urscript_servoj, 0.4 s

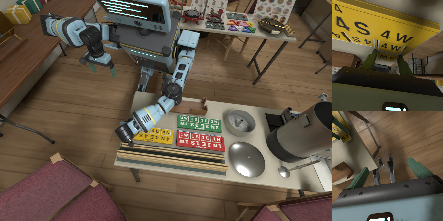R joints 151 38 -88 117 -63 97 -99, 409 -140 243, 0 0 -100, 0 -100 0, 110. L joints 117 7 -95 43 121 -109 50, 540 78 26, -65 -12 -75, 19 -98 0, 56. Torso joints 291. Base. Camera 923 343 833, -55 -12 -83, -30 95 6
servoj([2.6286, 0.6704, -1.5296, 2.0415, -1.1007, 1.6918, -1.7339]) # right
rq_move(0) # right
servoj([2.0475, 0.1154, -1.6637, 0.7477, 2.1057, -1.8967, 0.8730]) # left
rq_move(125) # left
set_torso([0.291])
set_base([0.000, 0.000, 0.0000])

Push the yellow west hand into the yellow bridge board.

servoj([2.0483, 0.0955, -1.6678, 0.7025, 2.0921, -1.9057, 0.8475]) # left
rq_move(102) # left
